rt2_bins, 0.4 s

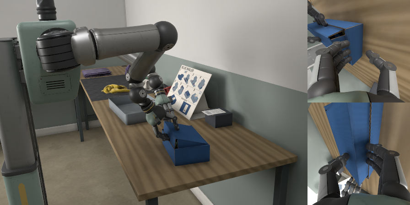R 505 -8 925, 58 -8 -81, -80 12 -58, 42, tips 0 -33 145, 23 25 146, 0 27 146, -23 26 146. L 563 154 911, 4 -63 -78, 21 77 -61, 38, tips 0 28 145, 23 -31 146, 0 -28 146, -23 -25 146. Base. Camera 57 -1114 1425, 31 91 -29, 94 -33 -5

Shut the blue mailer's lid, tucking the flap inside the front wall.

0 120 129 123 130 145 128 150 128 122 128 128 136 128 128 134 128 128 135 128 154 163 160 118 129 187 191 128 126 128 128 129 129 128 129 128 128 130 128 128 128 128
